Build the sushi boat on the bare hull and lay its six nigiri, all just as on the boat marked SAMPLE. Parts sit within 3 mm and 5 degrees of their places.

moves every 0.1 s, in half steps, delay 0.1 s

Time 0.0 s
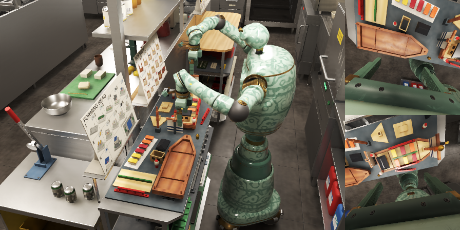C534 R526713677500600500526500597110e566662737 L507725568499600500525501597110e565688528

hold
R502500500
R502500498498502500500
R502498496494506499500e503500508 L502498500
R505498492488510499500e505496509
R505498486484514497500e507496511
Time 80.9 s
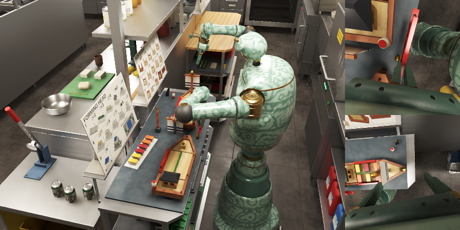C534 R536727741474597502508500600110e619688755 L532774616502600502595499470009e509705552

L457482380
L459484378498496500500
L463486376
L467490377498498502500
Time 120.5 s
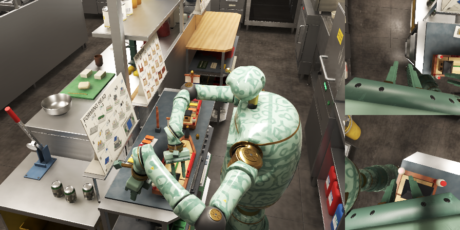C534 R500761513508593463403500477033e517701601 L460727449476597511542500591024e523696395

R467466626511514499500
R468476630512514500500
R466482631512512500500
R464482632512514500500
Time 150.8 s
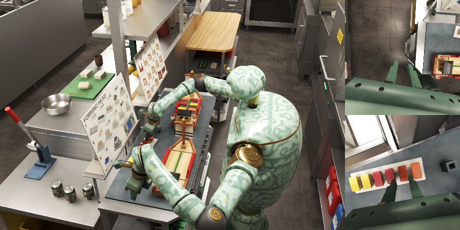C534 R458783603472595511537500593032e533709631 L460727449476597511542500591024e523695395

hold
hold
R496512505 Le497510502
R490524510498502501500
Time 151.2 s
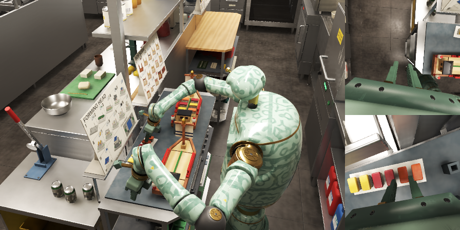C534 R458783603472595512537500593032e533710631 L460727449476597511542500591024e523696395

R488534511
R488534507501502502500
R494530501
R497520502
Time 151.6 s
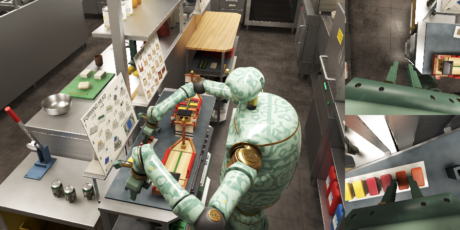C534 R456790605471595512538500593032e532714630 L460727450476597511542500591024e522697396

R497510502
hold
hold
hold
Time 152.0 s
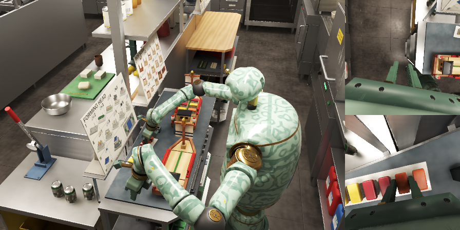C534 R455792605471595512538500593032e532716629 L460727449476597511542500591024e522697396

R501498502500500500497
hold
R500498500500500500497
hold
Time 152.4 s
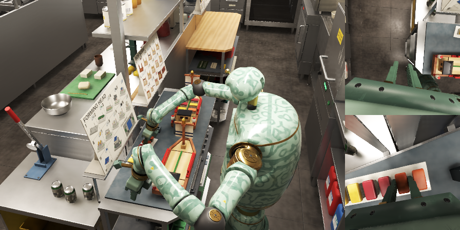C534 R455792605471595512538500593027e532716629 L460727449476597511542500591024e522697396

R502500499500500500497
hold
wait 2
R500490500
R500474500
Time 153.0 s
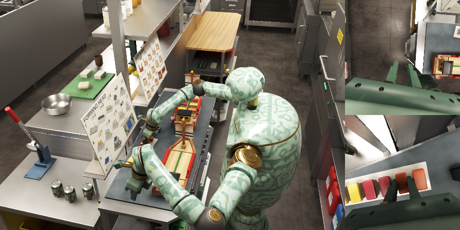C534 R455792605471595512538500593026e532716629 L460727449476597511542500591024e523697396

R507452492
R519436480500498500500
R534430458499496498500
R549434431500496496500
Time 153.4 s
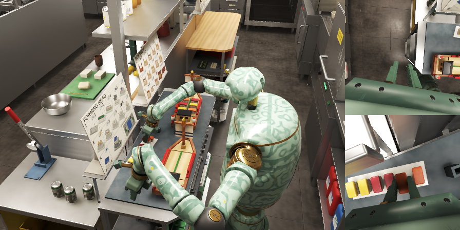C534 R457783603471595512537500593026e533711631 L460727449476597511542500591024e522697396

R558442410500496496500e491450491
R561450400499492494500
R559458393499492494500
R558464392500492496500
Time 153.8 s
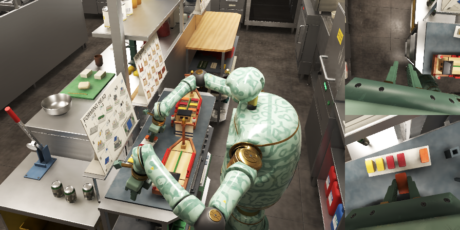C534 R469770583473596510533500594026e530699628 L460727449476597511542500591024e522697396

R561468392500492496500
R565472395499492498500
R572484428499492503500
R580504487500494504500
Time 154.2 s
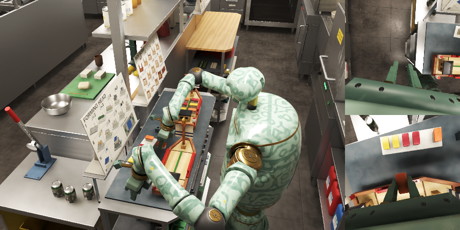C534 R482763560473596508527499596026e525692620 L460727449476597511542500591024e522697396

R570526532500498504500
R547544547499498503500
R524550539
R511544519
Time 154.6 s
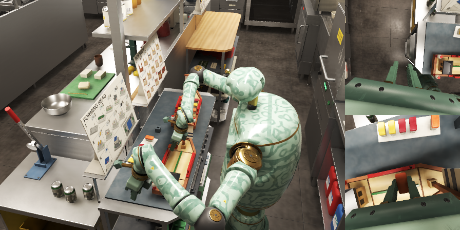C534 R494769565470595508525500597026e530695627 L460727450476597511542500591024e522697396

R503532505
hold
hold
R501498502
